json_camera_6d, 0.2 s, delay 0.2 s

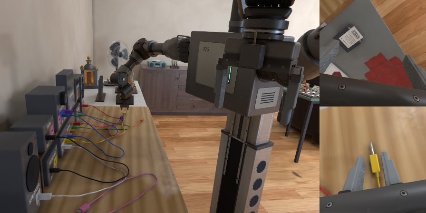R -233 8 1580, -14 51 85, 99 2 15, 29. L 164 4 432, -6 95 30, 77 23 -60, 110. Base. Camera 534, 6 -95 -29
{"right": {"position": [-0.233, 0.008, 1.580], "rotation": [-0.055, -0.860, 0.507, 0.989, 0.024, 0.147], "gripper": 0.029}, "left": {"position": [0.164, 0.004, 0.432], "rotation": [0.641, -0.190, 0.744, 0.765, 0.235, -0.599], "gripper": 0.110}, "base": [0.000, 0.000, 0.000]}

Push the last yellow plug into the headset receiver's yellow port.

{"right": {"position": [-0.236, 0.039, 1.590], "rotation": [-0.055, -0.860, 0.508, 0.989, 0.024, 0.147], "gripper": 0.029}, "left": {"position": [0.163, 0.004, 0.432], "rotation": [0.641, -0.190, 0.744, 0.765, 0.234, -0.599], "gripper": 0.110}, "base": [0.000, 0.000, 0.000]}
